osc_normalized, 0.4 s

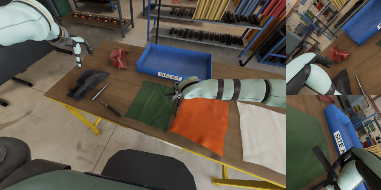R 493 -104 69, 6 -17 -98, 95 31 1, 3, tips 15 27 91, 15 47 92, 6 38 53. L 456 326 282, 0 0 -100, -100 0 0, 81, tips 13 10 103, 18 -89 104, 3 -90 105. Base. Head 10 50. Camera 103 14 563, 58 11 -81, 17 -99 -1

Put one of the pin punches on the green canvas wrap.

[0.048, 0.050, 0.000, -0.006, 0.005, 0.110, 1.00, 0.000, 0.000, 0.000, 0.000, 0.000, 0.000, 0.000, 0.000, 0.000, 0.000, 0.001, -0.001, 0.000, 0.000, 0.000, -1.00, 0.000, 0.000, 0.000, 0.000, 0.000, 0.000, 0.000, 0.000, 0.000, 0.003, 0.167, -0.114, 0.000, 0.000]
